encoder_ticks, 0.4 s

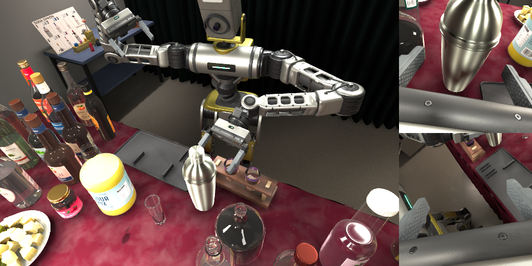R joints 98 80 -34 111 -40 92 6, 281 -250 364, 32 75 -58, 83 -52 -20, 110. L joints 95 50 -94 126 -155 58 79, 532 101 149, 89 -30 -34, -32 -95 0, 110. Torso joints 406. Base. Camera 965 272 694, -66 -31 -68, -35 93 -9
3165,2961,1658,3306,1590,3100,2118,110,3125,2619,981,3478,281,2708,2949,110,406,0,0,2048

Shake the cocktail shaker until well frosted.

3164,2961,1658,3306,1590,3100,2117,110,3110,2589,982,3429,272,2689,2944,110,406,0,0,2048
